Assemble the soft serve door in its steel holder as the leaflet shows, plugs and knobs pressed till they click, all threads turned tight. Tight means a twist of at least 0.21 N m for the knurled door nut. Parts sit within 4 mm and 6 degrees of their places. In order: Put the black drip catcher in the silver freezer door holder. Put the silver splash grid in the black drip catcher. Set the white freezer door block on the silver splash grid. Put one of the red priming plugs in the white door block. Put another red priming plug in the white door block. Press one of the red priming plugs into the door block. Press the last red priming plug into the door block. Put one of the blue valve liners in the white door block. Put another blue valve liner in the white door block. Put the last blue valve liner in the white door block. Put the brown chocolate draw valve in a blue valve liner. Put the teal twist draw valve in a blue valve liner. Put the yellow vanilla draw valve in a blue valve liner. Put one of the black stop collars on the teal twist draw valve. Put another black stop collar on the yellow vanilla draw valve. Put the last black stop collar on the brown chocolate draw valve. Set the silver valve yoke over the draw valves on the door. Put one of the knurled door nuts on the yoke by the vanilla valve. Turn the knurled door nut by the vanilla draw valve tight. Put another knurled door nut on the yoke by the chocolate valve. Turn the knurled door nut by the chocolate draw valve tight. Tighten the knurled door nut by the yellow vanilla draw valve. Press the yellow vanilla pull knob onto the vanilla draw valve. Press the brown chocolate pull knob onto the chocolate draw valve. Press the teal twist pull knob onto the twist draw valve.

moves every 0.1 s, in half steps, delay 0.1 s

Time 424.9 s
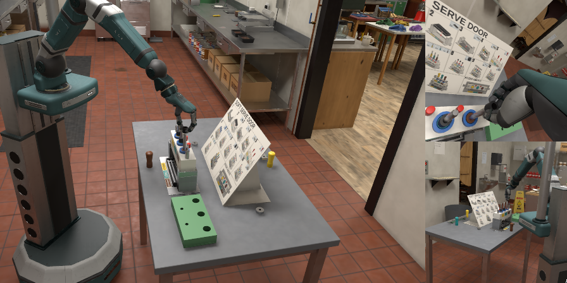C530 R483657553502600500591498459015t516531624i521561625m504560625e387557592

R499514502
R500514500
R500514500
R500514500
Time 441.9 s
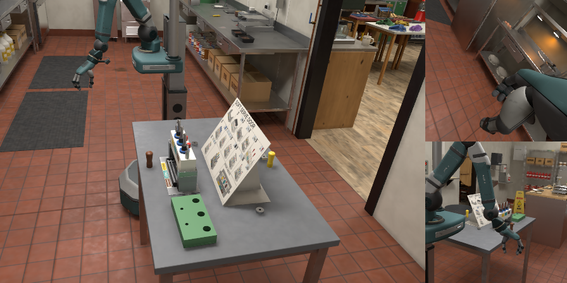C530 R343686713499600498426498433048t515515624i521578625m504578625e380552755

B427499498
B426499498
B425499498
B425499497
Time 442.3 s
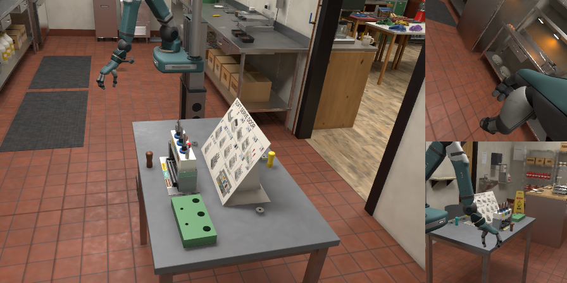C530 R372686721499600498425498433048t515515624i521578625m504578625e410552763

B427499497
B429499496
B431499496
B434500496
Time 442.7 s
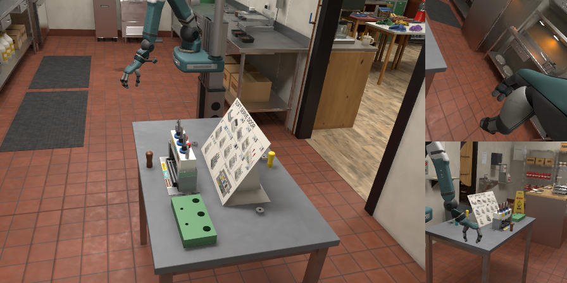C530 R402686730499600498425498434048t515515624i521578625m504578625e440552772

B438500497
B442500498
B447499499
B452499499
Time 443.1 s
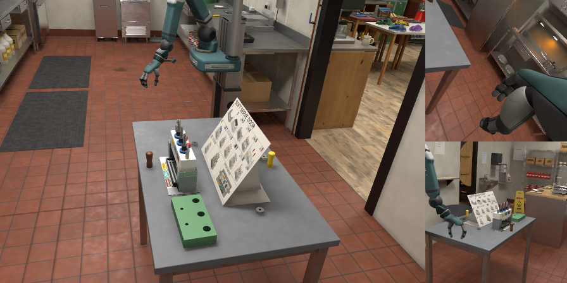C530 R427686738499600498425498434048t515515624i521578625m504578625e466552780

B459500498
B465500497
B471500499
B478500500
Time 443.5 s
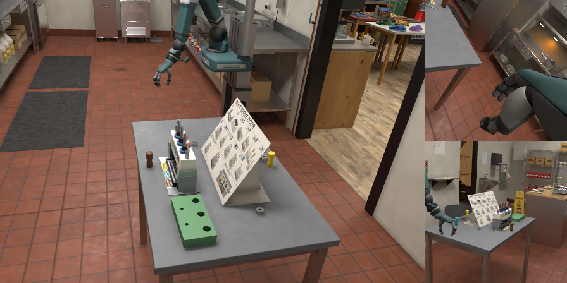C530 R443686742499600498425497434048t515515624i521578625m504578625e483552785

B485500500
B493500500
B497500499
B496500495
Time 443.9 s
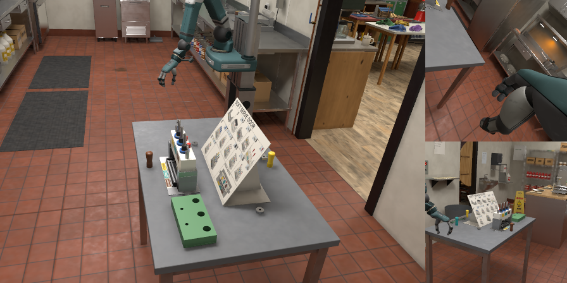C530 R448686744499600498424497435048t515515624i521578625m504578625e490552786

B491500488
B486500480
B481500472
B477500464
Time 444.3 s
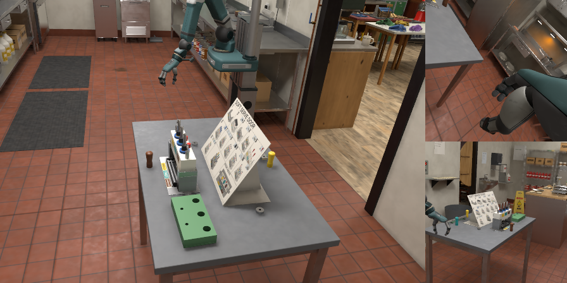C530 R449686749499600498422498438048t515515624i521578625m504578625e492552789

R501502502 B473501456
B468501450
B464502445
R501500502 B461502439
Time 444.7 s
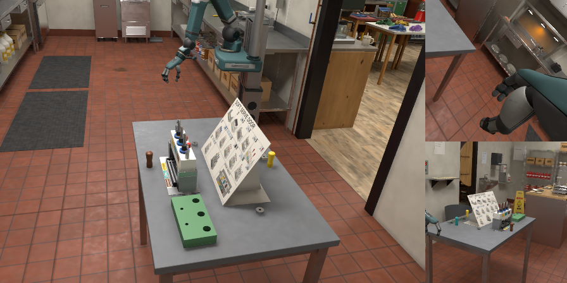C530 R452686763498600498415498448048t515515624i521578625m504578625e500552797

B458502434
R498502501 B454503430
B451503424
B449504422
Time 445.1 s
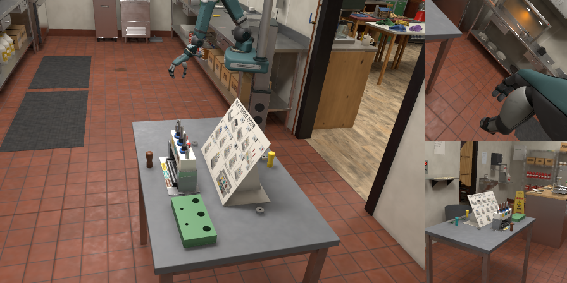C530 R461686784498600499406498466048t515515624i521578625m504578625e514552807

B447504419
B445505417
B444505415
B443505414
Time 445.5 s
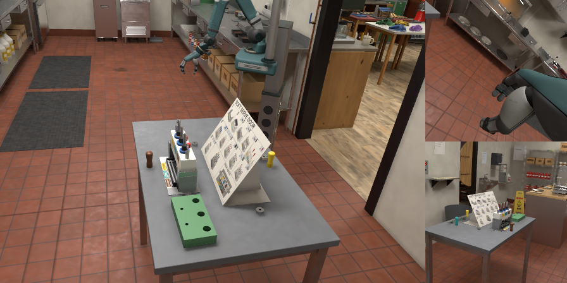C530 R477686807498600499401498489048t515515624i521578625m504578625e533552817

B443505415
B442505414
B443505415
B443505416
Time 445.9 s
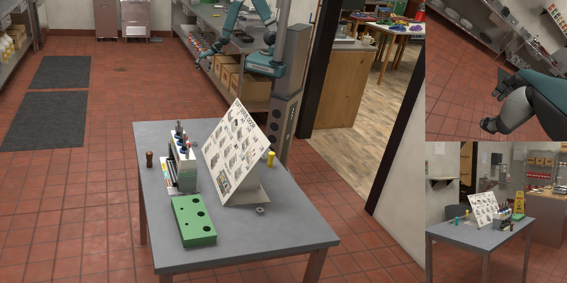C530 R500686826498600500401498515048t515515624i521578625m504578625e557552821

B445505418
B446505420
B448505423
B450504428
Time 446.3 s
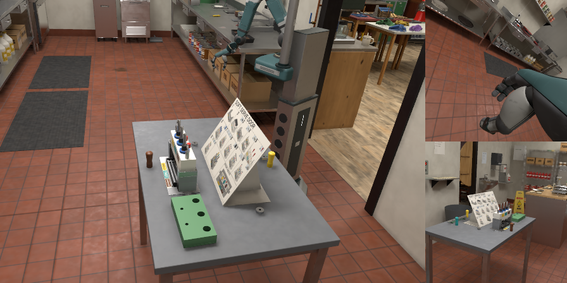C530 R526686838497600500408498539048t515515624i521578625m504578625e580552820

B452504431
B455504435
B458503439
B462503445
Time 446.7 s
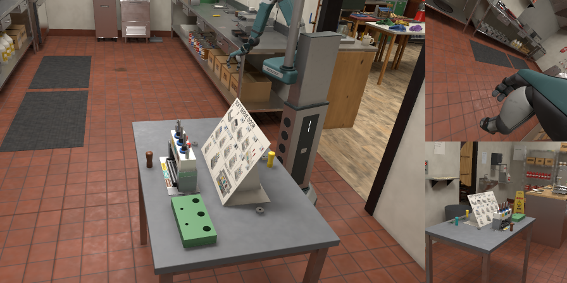C530 R550686843498600501418497557048t515515624i521578625m504578625e599552813

B466503450
B470502456
B474502464
R500502500 B478502470
